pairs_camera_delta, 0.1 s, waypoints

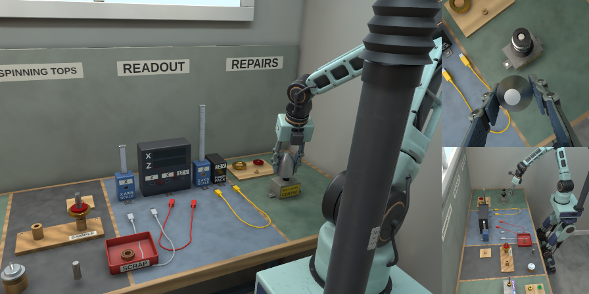R 204 59 1117, -5 75 66, 100 0 7, 49. Base. Camera 621, 3 -92 -38

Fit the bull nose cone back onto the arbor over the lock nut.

position x=+22 y=-60 z=+51 rotation rx=+0.3 ry=-1.9 rz=-0.5 grip=-11 | base forward=+0 left=-1 turn_left=+0.0
